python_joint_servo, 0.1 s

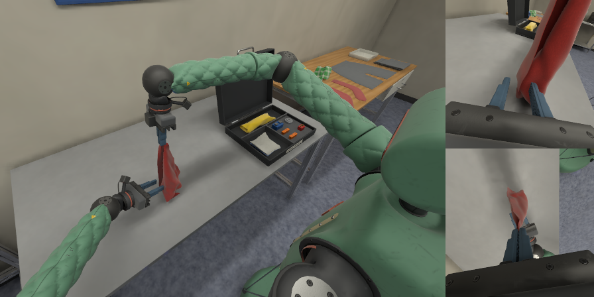R joints 106 10 -86 96 -74 86 -3, 662 231 311, 0 14 -99, -100 0 0, 2. L joints 85 75 -104 114 -21 36 -91, 682 286 80, 20 -92 -34, -98 -21 0, 36. Torso joints 597. Base. Camera 144 409 772, 54 -48 -69, -64 -77 4
right.servo_j([1.842, 0.172, -1.506, 1.670, -1.292, 1.504, -0.053])
right.gripper.move(0.002)
left.servo_j([1.488, 1.307, -1.810, 1.988, -0.362, 0.622, -1.585])
left.gripper.move(0.036)
torso.move(0.597)
base.move(0.000, 0.000, 0.000)

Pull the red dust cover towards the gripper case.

right.servo_j([1.843, 0.172, -1.505, 1.670, -1.291, 1.505, -0.054])
right.gripper.move(0.001)
left.servo_j([1.510, 1.285, -1.844, 1.990, -0.346, 0.596, -1.599])
